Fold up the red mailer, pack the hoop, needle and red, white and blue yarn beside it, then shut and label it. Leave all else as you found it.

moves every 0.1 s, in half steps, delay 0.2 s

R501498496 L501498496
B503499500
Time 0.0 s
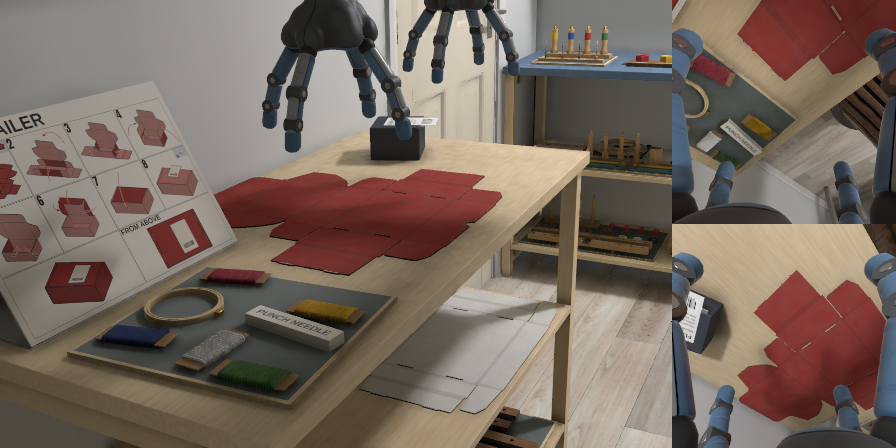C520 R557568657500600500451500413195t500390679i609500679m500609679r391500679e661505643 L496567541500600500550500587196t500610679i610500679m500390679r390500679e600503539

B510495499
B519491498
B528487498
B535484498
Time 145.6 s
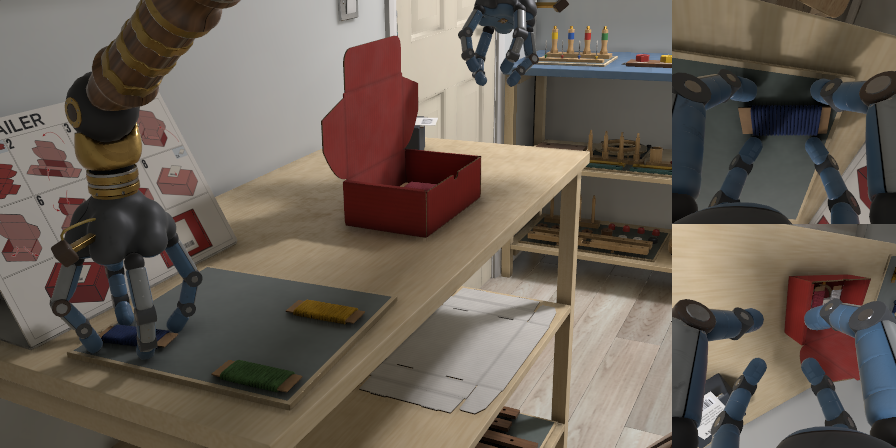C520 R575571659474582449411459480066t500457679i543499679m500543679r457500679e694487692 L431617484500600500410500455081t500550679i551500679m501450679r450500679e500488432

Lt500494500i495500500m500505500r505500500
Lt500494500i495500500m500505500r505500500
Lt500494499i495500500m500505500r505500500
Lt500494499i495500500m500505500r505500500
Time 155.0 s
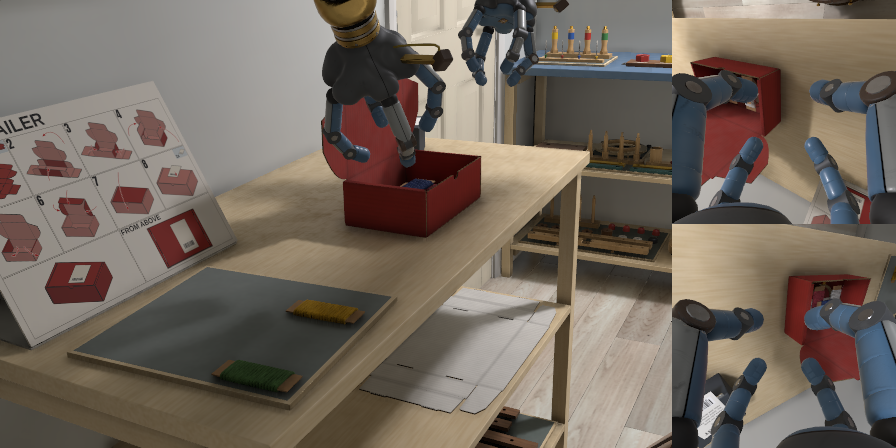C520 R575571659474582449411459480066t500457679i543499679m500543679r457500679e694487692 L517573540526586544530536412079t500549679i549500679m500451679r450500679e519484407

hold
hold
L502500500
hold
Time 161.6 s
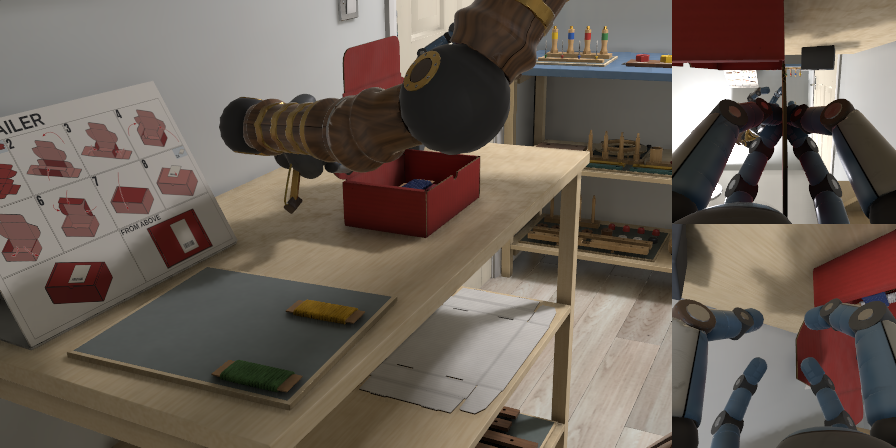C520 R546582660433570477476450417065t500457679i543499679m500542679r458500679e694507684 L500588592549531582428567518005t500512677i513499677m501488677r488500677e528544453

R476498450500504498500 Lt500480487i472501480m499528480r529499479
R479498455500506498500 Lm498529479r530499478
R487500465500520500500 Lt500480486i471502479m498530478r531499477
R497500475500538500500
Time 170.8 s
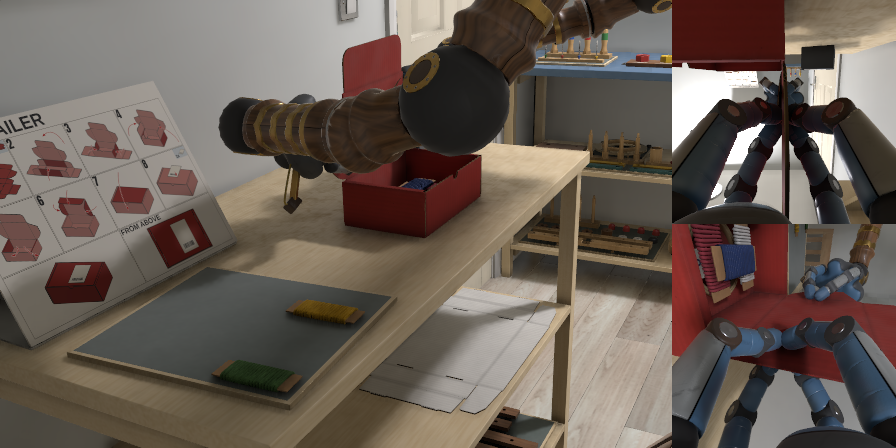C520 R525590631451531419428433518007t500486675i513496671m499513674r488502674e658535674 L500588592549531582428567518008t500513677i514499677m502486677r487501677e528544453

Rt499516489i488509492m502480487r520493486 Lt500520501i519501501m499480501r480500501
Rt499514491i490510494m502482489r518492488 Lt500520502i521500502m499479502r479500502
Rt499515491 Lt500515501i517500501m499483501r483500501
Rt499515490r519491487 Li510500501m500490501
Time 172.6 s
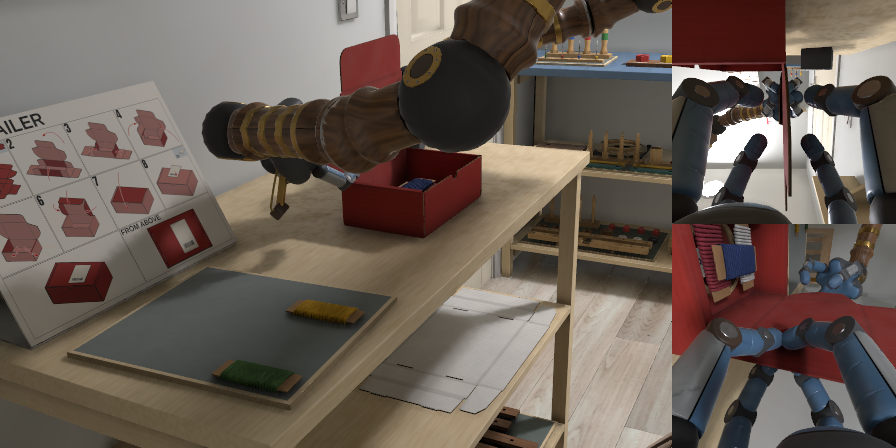C520 R525590631451531419428433518008t500486675i513497672m498513674r487501675e658535673 L495588584549531581428567518064t500542679i542500678m500458679r458500678e527542450

Rt498516489 L498482471469466510500e502454421
Rt498516489 L500480471467464511500
Rt498516489i490516493r519486486 L503482478469466510500
Rt498516489r519485486 L505486487474468507500
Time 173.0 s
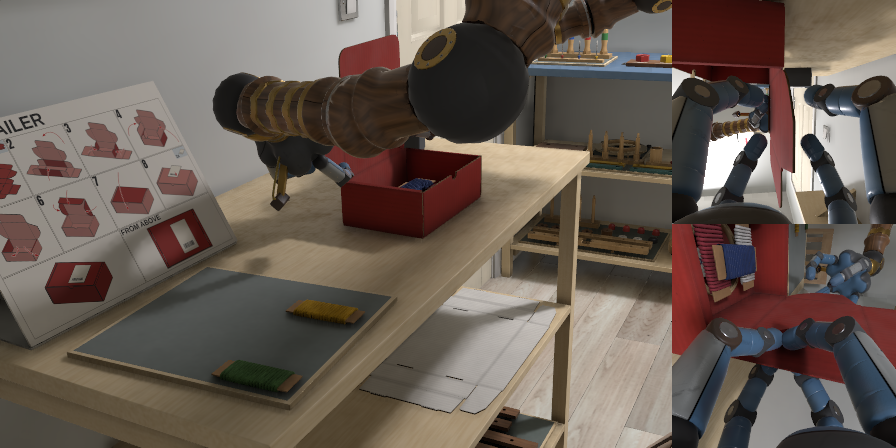C520 R525590631451531419428433518008t500486675i513497672m498513674r487501675e658535673 L492586577533547582423564494064t500542679i542500678m500458679r458500678e529535436

Rt498516489 L506488491478470506500
Rt498516489 L508488493478470506500
Rt498518487i489516492m502480487r521485484 L518490504485466505500
Rt498520485i485516489m502477484r525485481 L529494518493460503500
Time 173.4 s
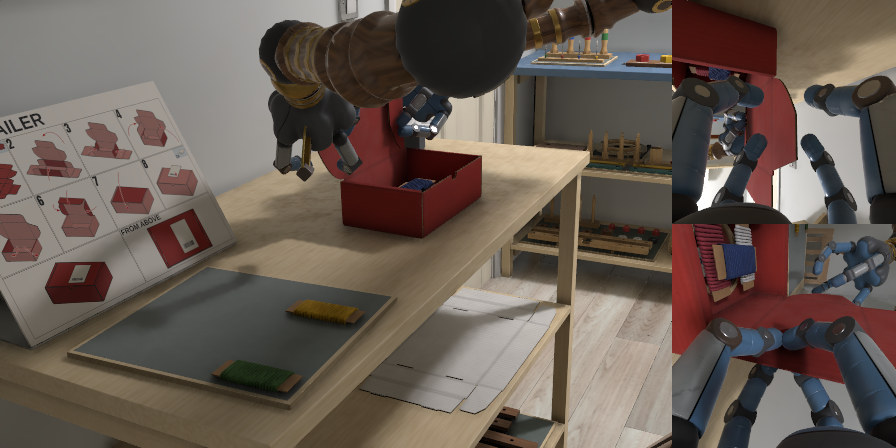C520 R525590631451531419428433518008t500486675i513497672m498513674r487501675e658535673 L492584574512564576424555465064t500542679i542500678m500458679r458500678e525523425

Rt498517488i491517493m503482489r520484486 L532498523500456500500
Rt498516489 L525498517500454500500
Rt497516489 L516498512500454500500
Rt497517489i491517493 L514500509500454500500
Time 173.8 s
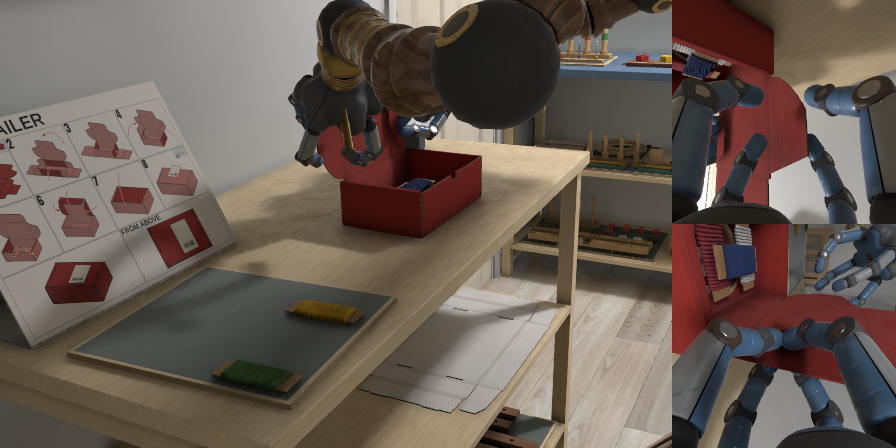C520 R524590631451531419428433518008t500486675i513497672m498513674r487501675e658535673 L496583576487570570439550439064t500542679i542500678m500458679r458500678e536534427

Rt497519486i487517490m503479485r524484482 L520502512500450500500e566566557
Rt497522484i483517488m503475483r527485479 L527502518498444500500e535550565
Rt497524481i480517484m503472479r531485475 L531502519498440500500e517544577
Rt497524482 L533502517500438500500r501500500e506540587
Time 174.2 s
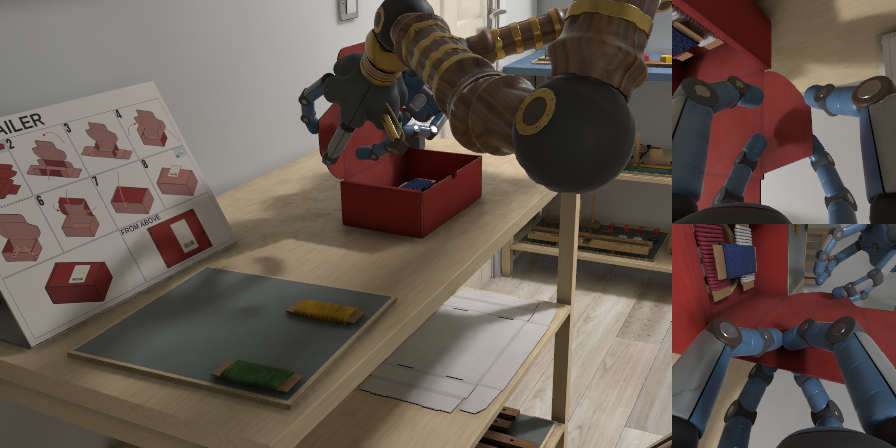C520 R525590631451531419428433518008t500486675i513498672m498513674r487501675e658535673 L498582579463570562464551422064t500542679i542500678m500458679r458500678e553551436

Rt497524482r531484475 L534502515500438500500e502540598
Rt497524482 L531502517498440500500r503499500e523544613
Rt497524482i480518485r530484476 L529502516498446500500m499498501e537542616
Rt497524482 L531502517498452500500m498497501r505499499e549538608
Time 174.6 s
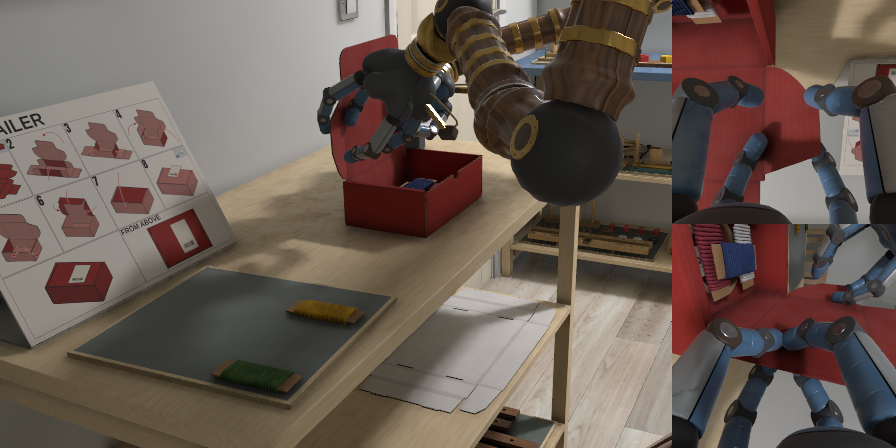C520 R525590631451531419428433518007t500486675i513498672m498513674r487501675e658535674 L504582582440569540503552414063t500542679i542500678m501459678r455501679e555559453

Rt497524482r530483476 L531504519498458500500r506500499
Rt497524482m504472480r530483475 L530504521498464500500m499497501
Rt497524482 L530504521498468500500r507499498
Rt496524482i481519485 L530506523498472500500r507499498
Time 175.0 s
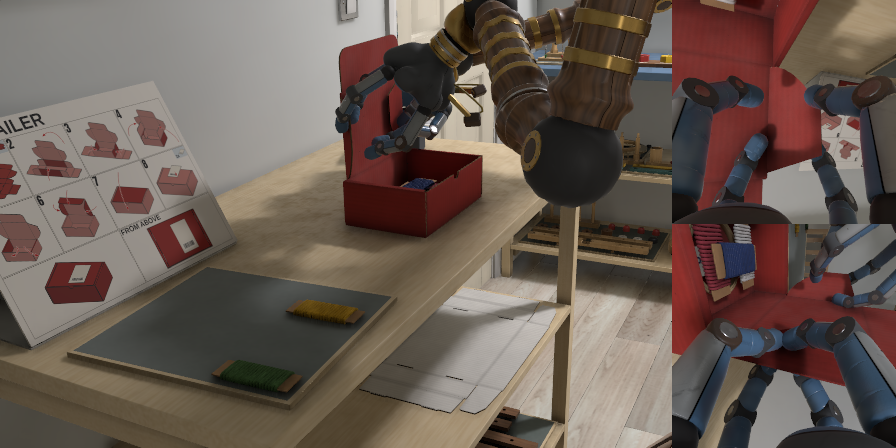C520 R525590631451531418428433518007t500486675i513498672m498513674r487501675e658535674 L508582585430570515534552422064t500542679i542500678m499459679r455500680e565567476

Rt496524482r530482476 L528506524498478500500r507499498
Rt496524482 L526506524498488500500m501500500
Rt496524482m505472480 L524506523r506500498
Rt496524481i481520485r530482475 L521504525500506500500m501501500r506500498
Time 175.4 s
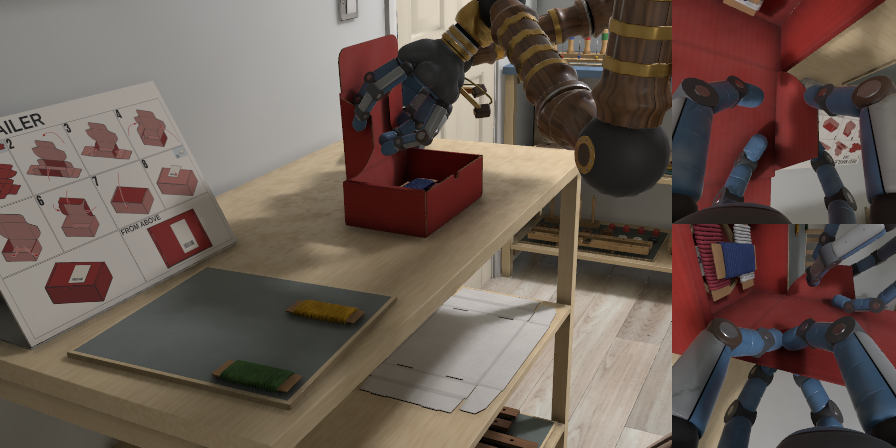C520 R525590631451531419428433518007t500486675i513498672m498513674r487501675e658535674 L513582590428570500550552431065t500542679i542500678m499457679r457500680e587570495

Rt496524481 L519504525500514498500r506501498
Rt496524481r530481475 L518504520498520498500
Rt496524481 L517502518498526500500
Rt496524481 L513502517500532500500
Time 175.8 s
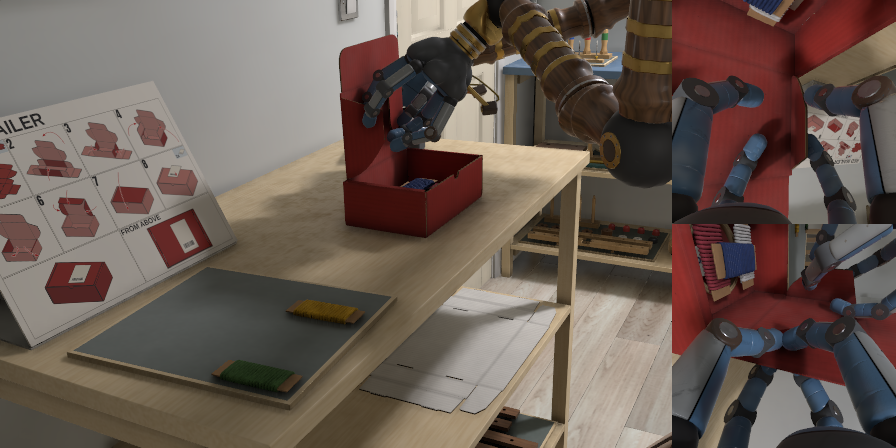C520 R525590631451531419428433518007t500486675i513498672m498513674r487501675e657535674 L517582595428570502549551429065t500542679i542500678m500458679r458500679e594570500

Rt496524481i481521485 L507500514500536500500r504499498e433498451
Rt496523482i483521486m506474481r529481476 L504500511500536500500
Rt496518487i489518492m506481487r522483483 L500500510500536498500r502498499
Rt496516489i492517494m506483490r520485486 L496500507500534498500r500497500
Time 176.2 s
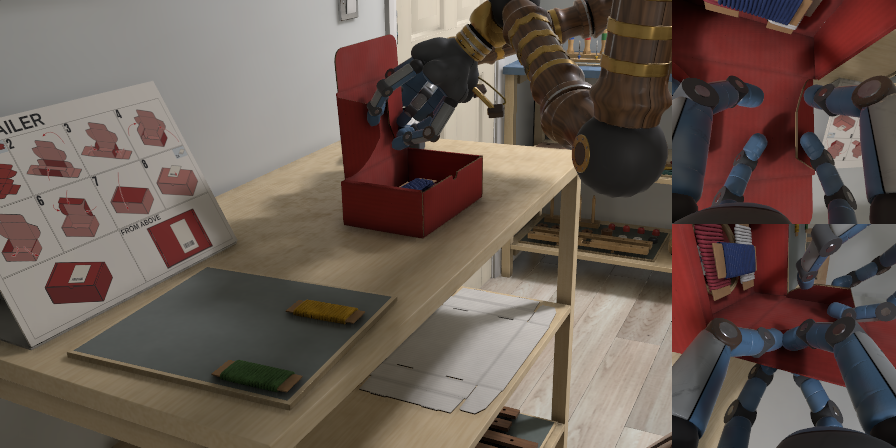C520 R525590631451531419428433518007t500486675i513498672m497513674r487501675e658535673 L520582600430569517531551420065t500542679i542500678m500458679r461502678e581570491

Rt496516489r521485485 L495498505500530498500r499497500
Rt496517489 L491498504500524498500
Rt496517488 L491498502500514500500r498497501
Rt496517488 L496498501500506500500r497498501
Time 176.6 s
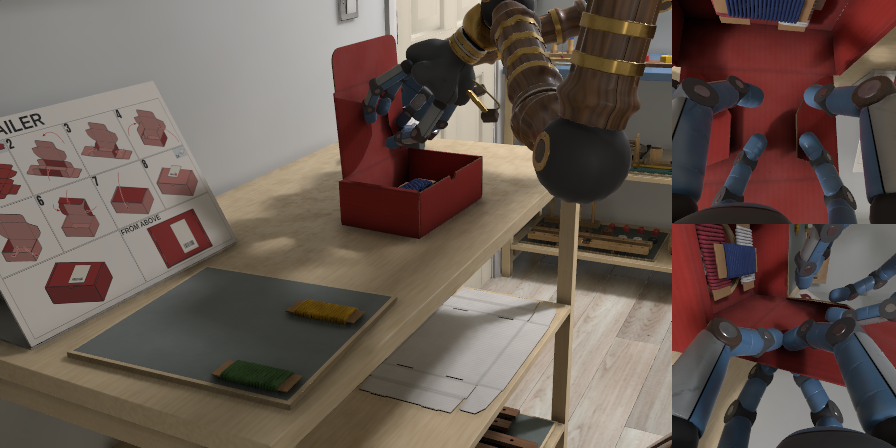C520 R525590631450531419428433518008t500486675i513498672m497513674r487501675e658535673 L520582603437570533510550414065t500542679i542500678m500458679r462501677e567568481

Rt496517488m507483489 Lr496498501
Rt496517488 Lr496498501
Rt496517488 Lr496498502
Rt496517488
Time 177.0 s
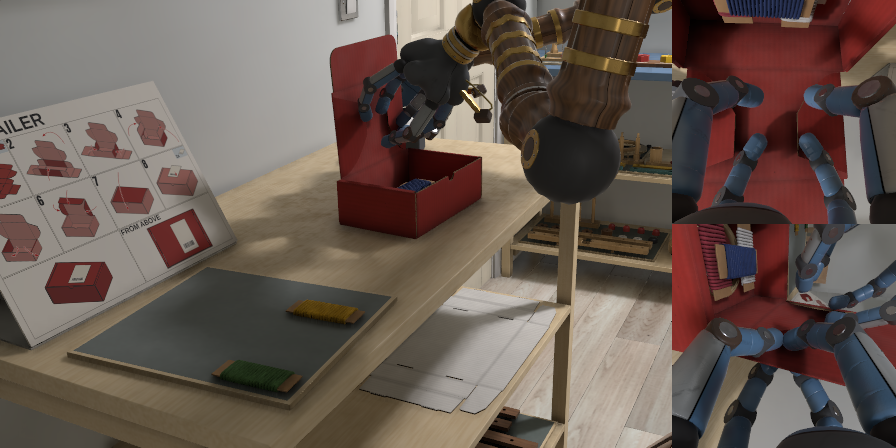C520 R525590631450531419428433518008t500486675i513499672m497513675r487501675e658535673 L519582604439570537505550414065t500542679i542500678m500458679r460500678e565567479

Rt496517488 Lr496499502
Rt496517488 L499500496
Rt496517488i491516493 Lr497500501
Rt496517488 L499500496
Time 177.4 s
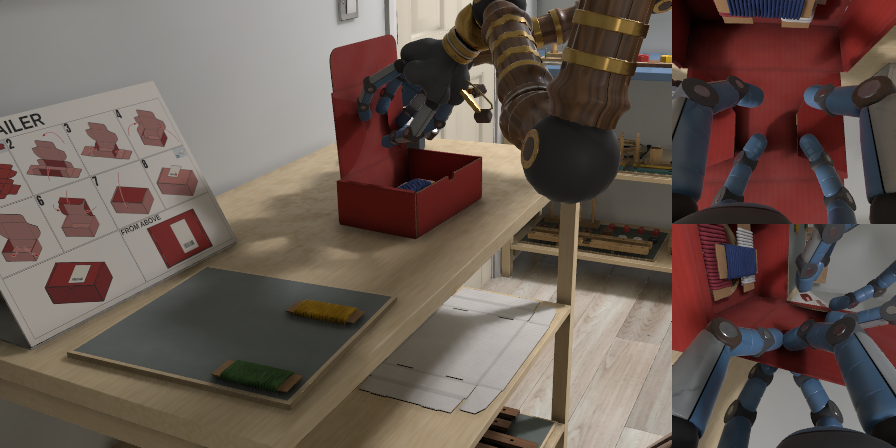C520 R525590631450531419428433518008t500486675i513499672m497513675r487501675e658535673 L519582604439570537505550414065t500542679i542500678m500458679r458499679e564567479

Rt496517488m508483489
Rt496517488 Lr498500500
Rt496517488 L501500496r498501500
Rt496519486i487517490m508479486r525485481 L511500478
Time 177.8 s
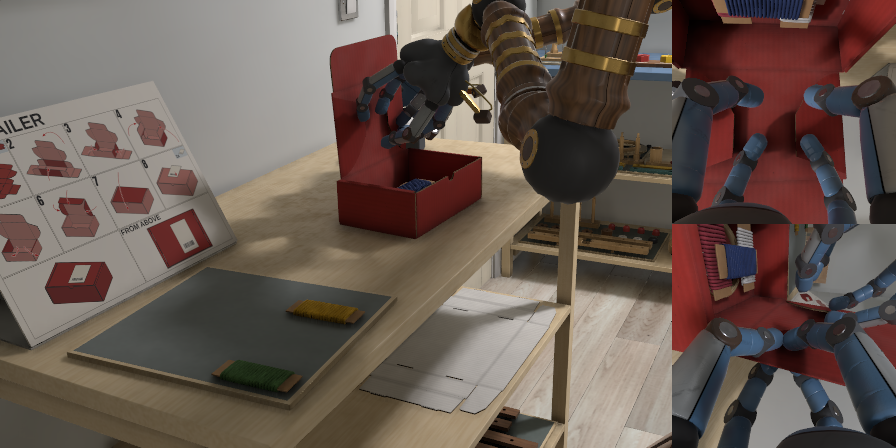C520 R525590631450531419428433518008t500486675i513499672m497513674r487501675e658535673 L518582604439570537505550414065t500542679i542500678m500458679r457499679e564567479

Rt496522484i484516488m508475483r528485478 L522498454e467486452
Rt496519487i489517492m508481488r523484483 L518498432502502500500r499500500e453476431
Rt496516489i491516494m508483490r521485485 L511498420500504500500r500499500e446466415
Rt496516489i491516493m508483489 L497496418500512500500e439452401
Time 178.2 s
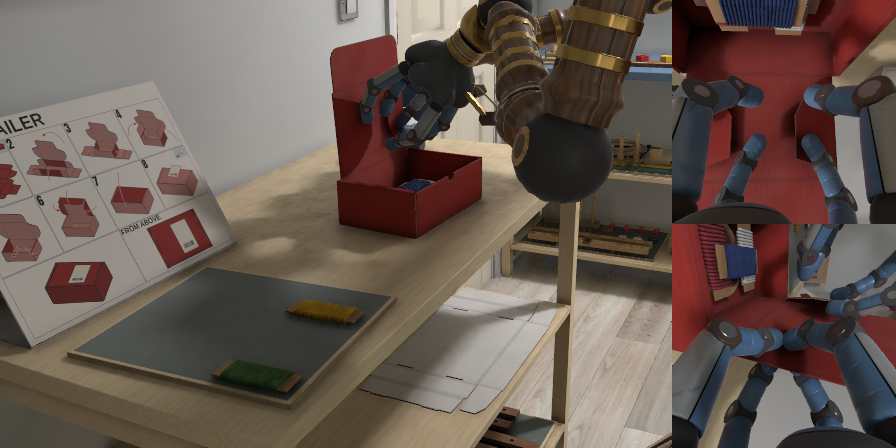C520 R525590631450531419428433518008t500486675i513499672m497513674r487501675e658535673 L521582599439570538505550414065t500542679i542500678m500458679r456500679e560565473

Rt496517489 L485494423500520498500r502500500e435436390
Rt496517489 L480484428498532498500e450428379
Rt496517489 L479468434500548500500e477420364
Rt496517488m508483489 L480458439502556500500e494414362
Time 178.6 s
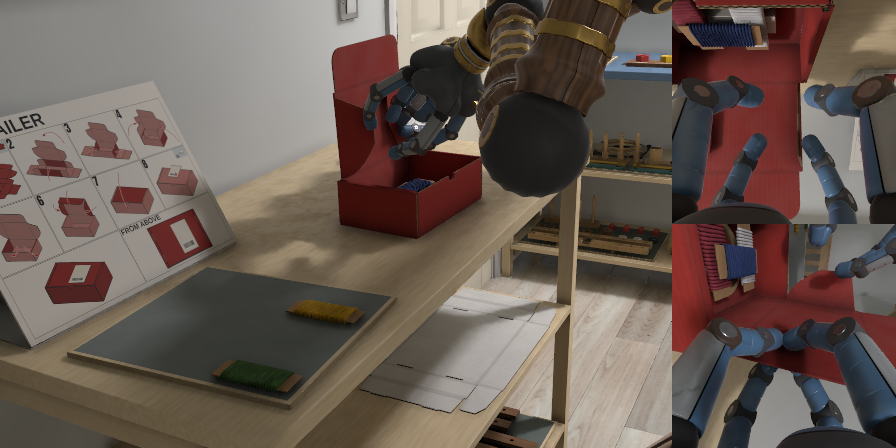C520 R525590631450531419428433518008t500486675i513499672m497513675r487501675e658535673 L520582582442569543497551414065t500542679i542500678m500458679r456500679e546554451

Rt496517488 L482458449502550500500e497420389
Rt496517488m509483489 L485464462502542500500e486424419
Rt496517488 L488470469504536501500e463412435
Rt496516489 L488472471504534501500e439390442
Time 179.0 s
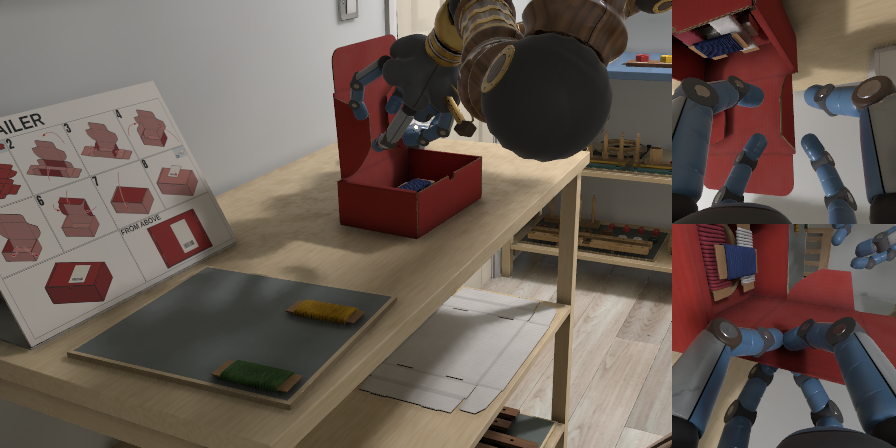C520 R525589631450531419428433518008t500486675i513499672m497513675r487501675e658535673 L517574570461569561466551421065t500542679i542500678m500458679r458500679e544537424

Rt496516489 L487470473502534500500e428376454
Rt496517489 L488468481502534500500e424374472
Rt496517489 L490466490502532500500
Rt496517489 L493466494502530500500
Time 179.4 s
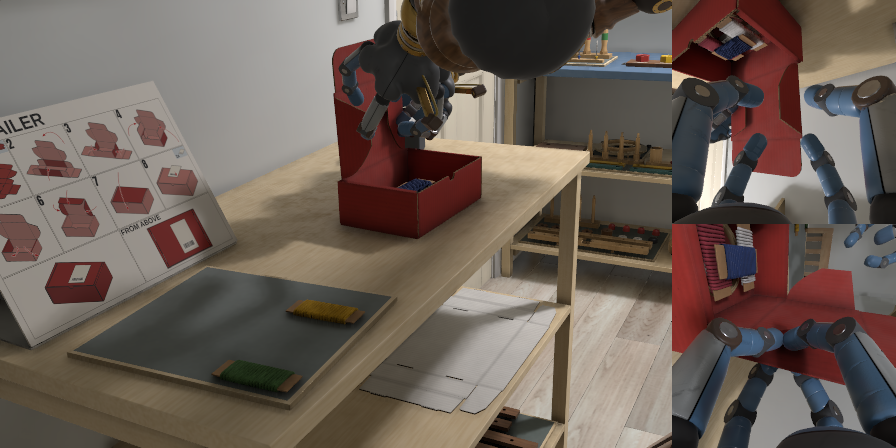C520 R524590631450531419428433518008t500486675i513499672m498513675r487501675e658535673 L514568564478568570446551433065t500542679i542500678m500458679r458500679e533515411

Rt496516488 L492466500502526500500
Rt496517488 L499462526500500498500e455466529
Rt496517488 L507458555498472498500e475558550
Rt496516489 L511456566498460500500e470586575
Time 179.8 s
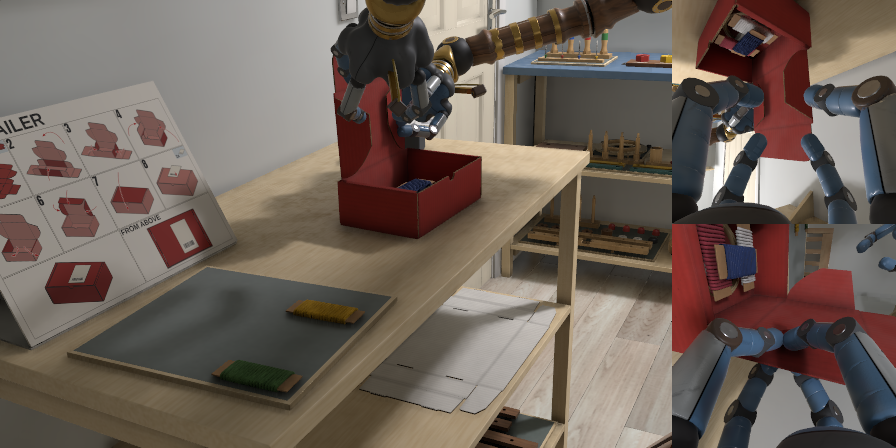C520 R524590631451531419428433518008t500486675i513499672m498513675r487501675e658535673 L512561563493567574433552447065t500542679i542500678m500458679r458500679e517488410

Rt496516489 L510458571498458500500e452576602
R502498500t496516489 L511462576500460500500e456584624
Rt496516489 L510466578500462500500
Rt496516489 L511466574498464500500
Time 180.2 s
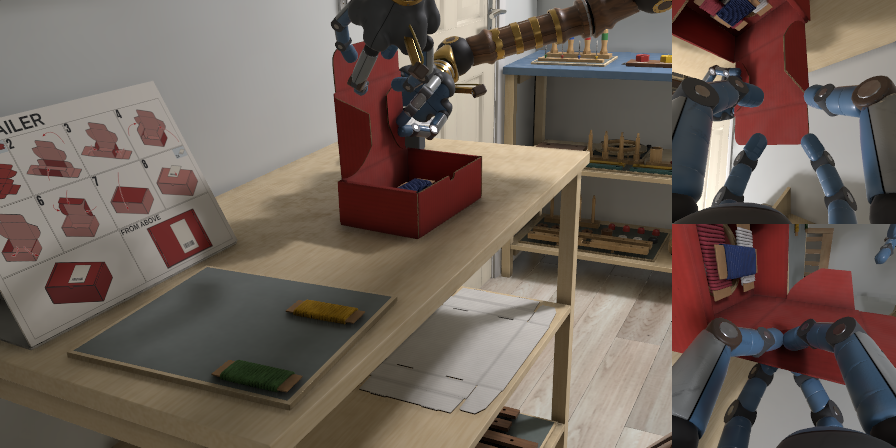C520 R525589631451531419428433518008t500486675i513499672m498513675r487501675e658535673 L513553576477569569449552431065t500542679i542500678m500458679r458500679e509501426

Rt496516489m510483490 L512468568498466500500
Rt496516489 L511472564498468502500
Rt496516489 L510474561498468502500
Rt496516488 L510472561500468500500
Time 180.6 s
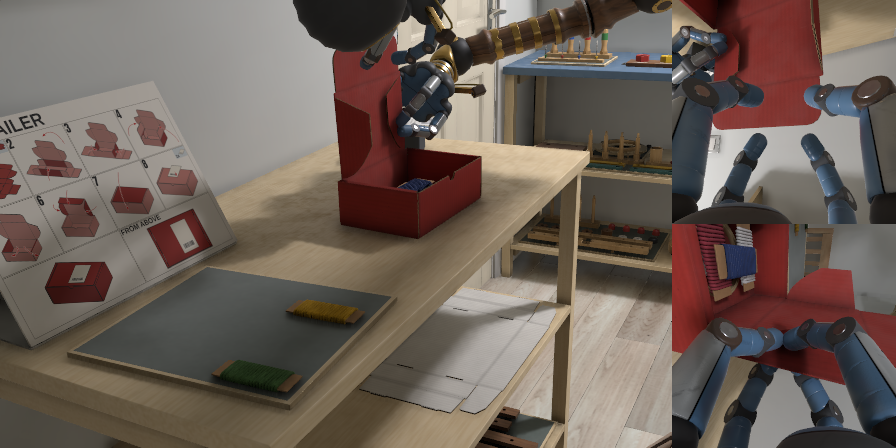C520 R524590631451531419428433518008t500486675i513499672m498513675r487501675e658535673 L514546592461570560469551420065t500542679i542500678m500458679r458500679e503518456

Rt496516488 L509472563500468500500
Rt496516488m510483489 L509472563498468502500e503502644
Rt496517489 L508474561498470502500e505492630
Rt496517489i490517493 L499480553500476500500e508490600
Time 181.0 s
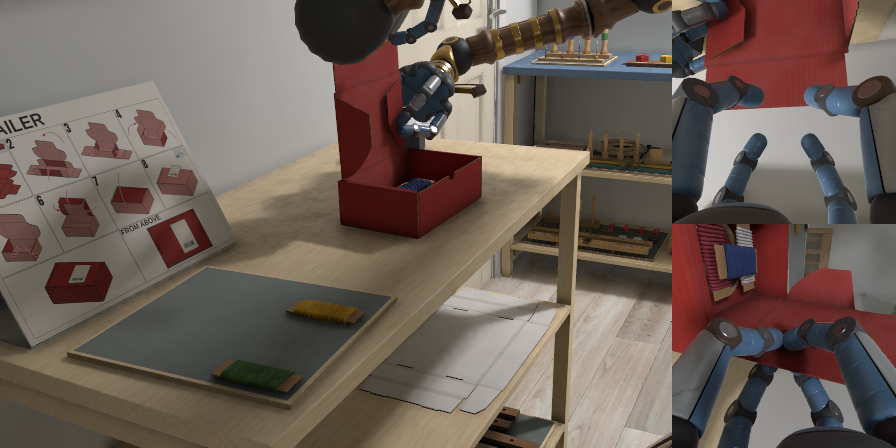C520 R525589631451531419428433518008t500486675i514499672m498513675r487501675e658535673 L515540606449571548489550414065t500542679i542500678m500458679r458500679e502524488

Rt496516489 L487488544502482500500
Rt496516488 L473498531
Rt496517488 L465504521
Rt496517488 L464506517
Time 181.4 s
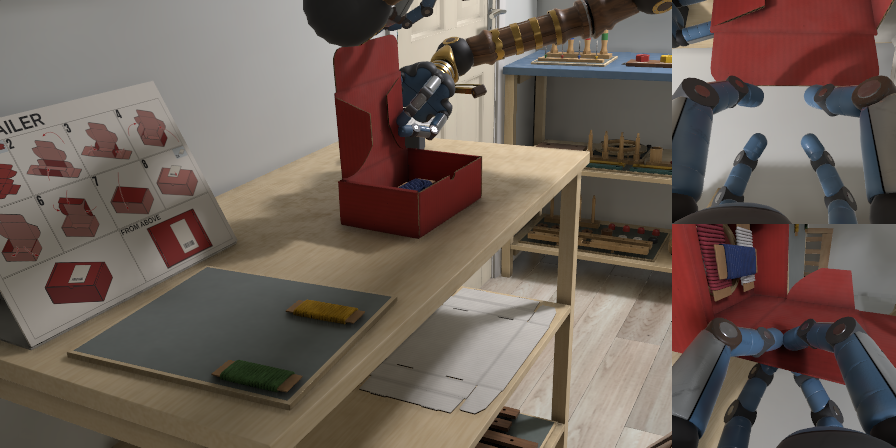C520 R525590631451531419428433518008t500486675i514499672m498513675r487501675e658535673 L514536618442572537506549413065t500542679i542500678m500458679r458500679e503523511

Rt496516489r520484485 L468506514
Rt496516489 L484502507
Rt496516489
Rt496518487i487517490m510480487r523484482
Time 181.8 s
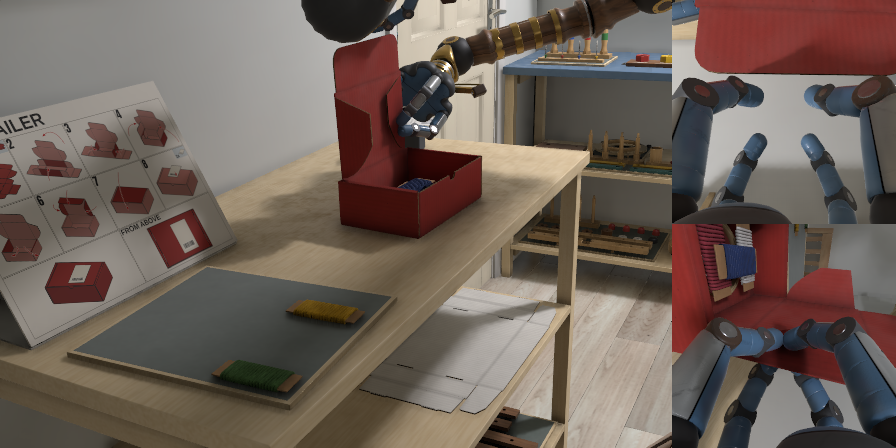C520 R525589631451531419428433518008t500486675i514499672m498513675r487501675e658535673 L506537623441572537506549413065t500542679i542500678m500458679r458500679e502522511

Rt496521485i483517488m510476484r527485479
Rt496524482i480516484m510473480r530485475 L501498496500500500500
Rt496524482i479516484m510472480r531485475
Rt495524482 L493506505500504500500
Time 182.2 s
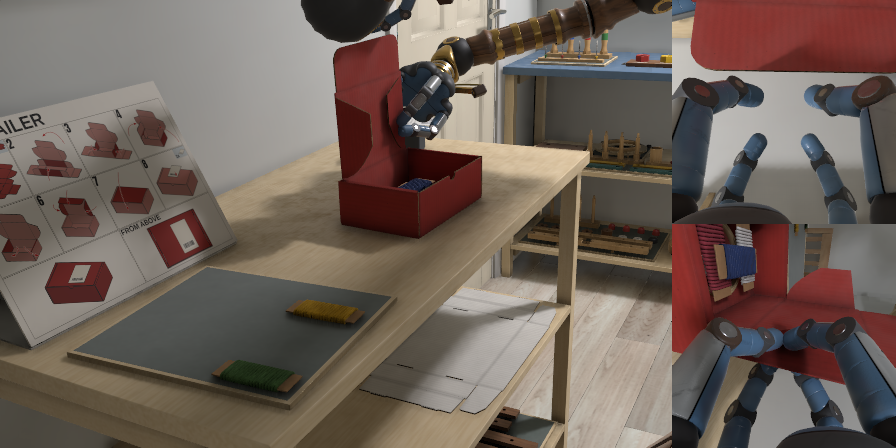C520 R525589631450531419428433518008t500486675i513498672m498513675r487501675e658535673 L506537624441572537506549413065t500542679i542500678m500458679r458500679e502521511

Rt495524482i479517484 L485516515500508500500
Rt495524482 L487518512502506502500
Rt495524482 L498514502e498500489
Rt495524482r531484475 L512508490506502509500
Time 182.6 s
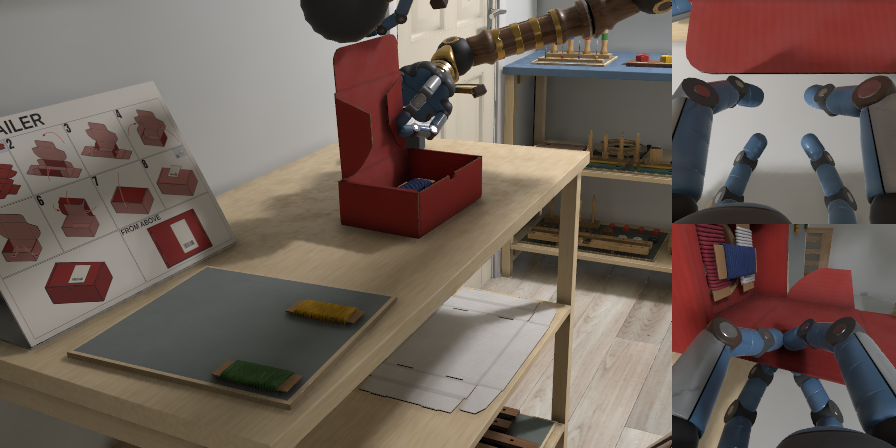C520 R525589631450531419429432518008t500486675i513498672m498513675r487501675e658535673 L504540626442572539503549413065t500542679i542500678m500458679r458500679e502521510

Rt495524482r531484474 L522502482512502519500
Rt495524482 L532502476514500521500i502502501
Rt495524482 L534504472515500524500i503504501
Rt495524482i479518484m510473480r531483475 L539510471514500523500i505505502e506512483
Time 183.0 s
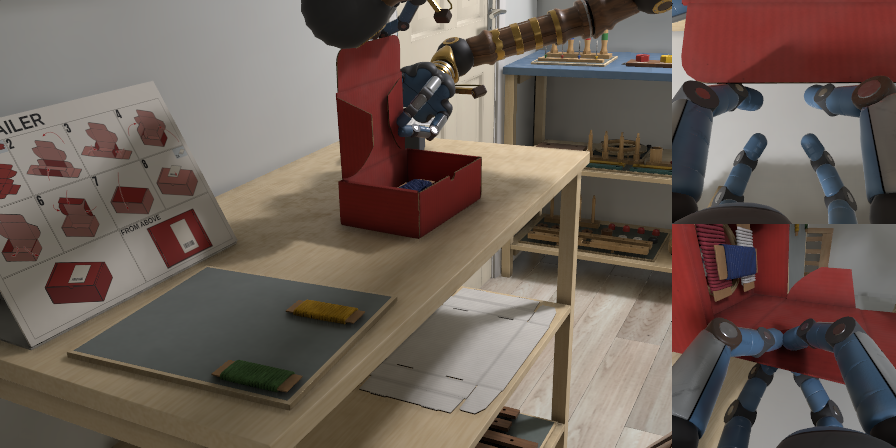C520 R525590631450531419429432518007t500486675i513498672m498513675r487501675e658535673 L506541625438565543498554416065t500542679i540497678m500458679r458500679e503523507

Rt495524482 L539514471512500521500e504510489
Rt495524482i479519484 L538520473510500519500i508507502e506512491
Rt495524482m510474481r530482475 L536528473507500516500i508508502
Rt495524481i479520483r532482473 L532534476504500511500t500502501i509509502
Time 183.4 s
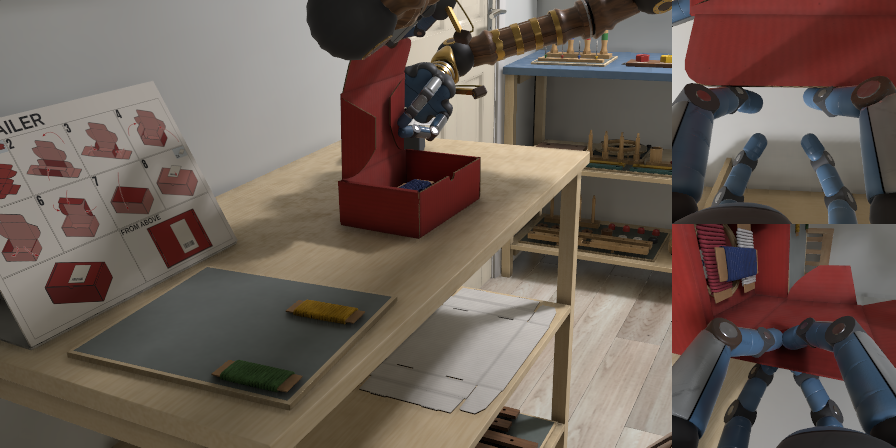C520 R525590631450531419429432518007t500486675i514497672m498512674r487501675e658535673 L514541619428548550489563423063t500541678i538494678m500458679r458500679e504526503

Rt495524481 L527538477i509510502
Rt495524481 L523538480i509509502
Rt494524481r530481474 L520538484498500502500
Rt494524481i479521483 L515538489496500497500
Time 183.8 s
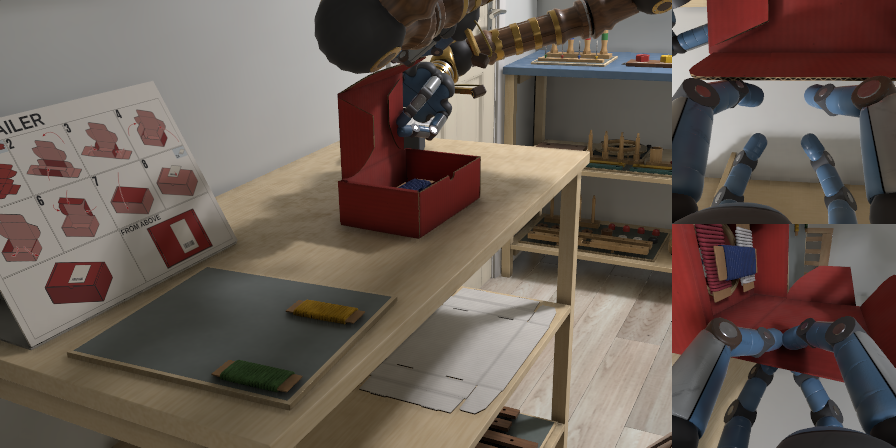C520 R524590631450531419429432518007t500486675i514498672m498513675r487501675e658535673 L520547615426543551486565425065t500542679i542500679m500458679r458500679e506530500

Rt494524481 L510538490495500495500i503503500e509508496
Rt494524482 L509534488491500492500i502502500e505506495
Rt494524482r530480475 L506532483488500487500e504506489
R503498496504500503500t494524482i479522483 L503530486486500481500
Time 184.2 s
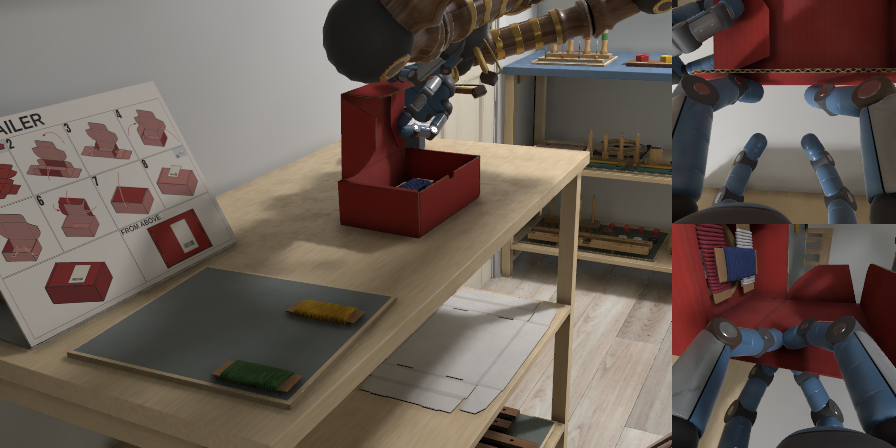C520 R525589631450531419429432518007t500486675i514497672m499512675r487501675e658535673 L524556613427547550488563423065t500543679i544503680m500458679r458500679e509532498

R505496495507500508500t494524482 L500528492481500475500i503503501
R510498492510500512500t494524481 L501528496476500468500t500501500i503502501
R512500490513500517500t494524481 L503526496473500462500i503501501
R515500489514500519500t494524481 L507524495472500457500e511510515
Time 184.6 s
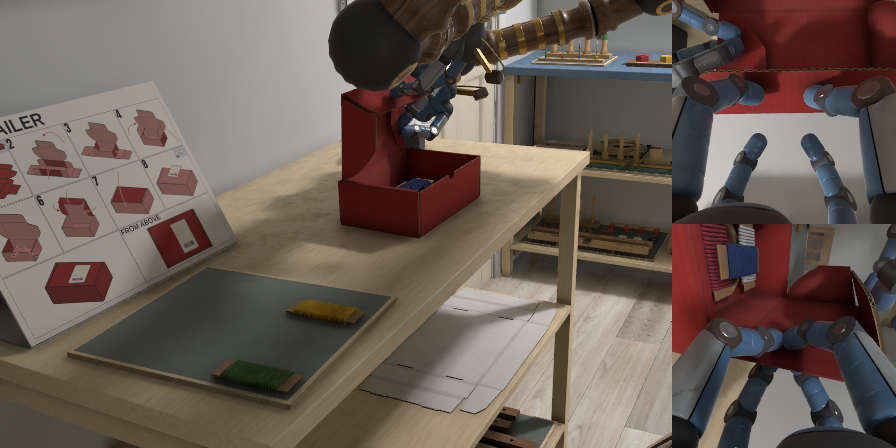C520 R525589631449531420431429516007t500486675i514498672m498513675r487501675e659536672 L524562611434561545496556417064t500542679i543502679m500458679r458500679e510534496

R513500488516500522500t494524481r531481473 L508524493469500455500e509506524
R513500488517498524500t494524482r531481474 L506528491467500452500i503500501e510504531
R513502486517498524500t494524481i481521484m513474480 L506544491464500449500m502503500e489484532
R513504484516498522500t494524481 L506562493460500447500t500498500i498498500m502503500r502503501e464456533
